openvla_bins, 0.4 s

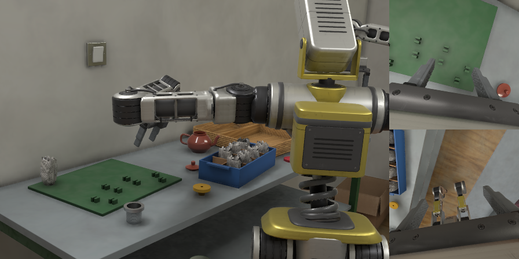R 496 -122 1649, -4 97 25, 100 6 -7, 110. L -165 34 1664, -40 81 43, 51 -20 84, 74. Base. Camera 619, 4 -97 -25

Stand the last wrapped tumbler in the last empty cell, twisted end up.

128 128 128 128 128 128 255 51 129 115 129 121 126 171 128 128 128
